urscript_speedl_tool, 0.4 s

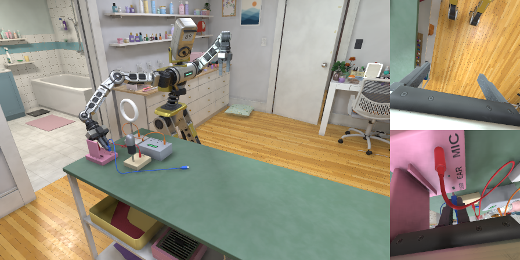R -492 611 1119, 59 73 -35, 51 0 86, 11. L 184 287 1514, 0 100 0, 49 0 87, 110. Base. Camera 1485, -1 42 91, 100 2 0

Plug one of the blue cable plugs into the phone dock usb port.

speedl(in_tool([0.021, 0.006, 0.019, 0.00, -0.03, 0.00]), a=5) # right
rq_move(255) # right
speedl(in_tool([0.000, 0.000, 0.000, 0.00, 0.00, 0.00]), a=5) # left
rq_move(0) # left
set_base([0.000, 0.000, 0.000])
